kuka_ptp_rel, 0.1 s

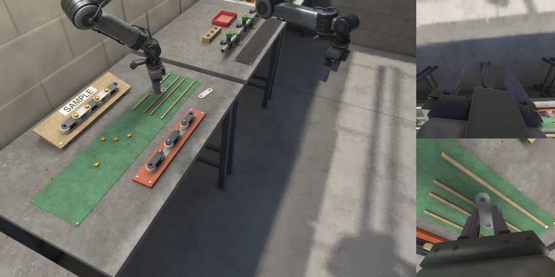R joints -33 57 -76 113 32 -48 -2, -82 -252 900, -1 0 -100, -86 51 1, 29. L joints 17 -2 -7 84 0 -101 7, 526 185 1041, 0 0 -100, 0 -100 0, 94. Torso joints 685. Base. Camera 831 -975 1726, -45 54 -71, 76 65 2

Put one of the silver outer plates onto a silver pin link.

R: PTP_REL {A1 1.60, A2 2.95, A3 1.64, A4 1.28, A5 -5.37, A6 0.05, A7 1.57}
R: GRIP(0.0)
